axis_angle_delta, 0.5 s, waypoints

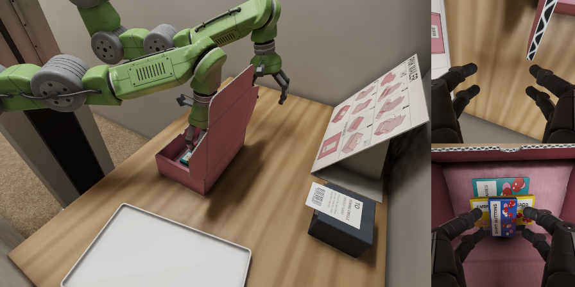R 512 131 871, 0 0 -100, 0 100 0, 57, tips 18 -37 146, 18 36 146, -18 36 146, -18 -36 146. L 601 377 933, 24 4 -97, -96 -15 -24, 73, tips 18 44 146, 18 -45 146, -18 -44 147, -18 44 146. Base. Camera 771 -270 1318, -36 64 -68, 86 51 3

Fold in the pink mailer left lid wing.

right position: 0.0 0.0 3.4; rotation: -0.44 0.90 0.02 0.1; gripper: 5.8; thumb: 0.0 0.0 0.0; index: 0.0 0.0 0.0; middle: 0.0 0.0 0.0; ring: 0.0 0.0 0.0
left position: 0.0 0.0 0.0; thumb: 0.0 0.0 0.0; middle: 0.0 0.0 0.0; ring: 0.0 0.0 0.0
base: 0.0 0.0 0.0
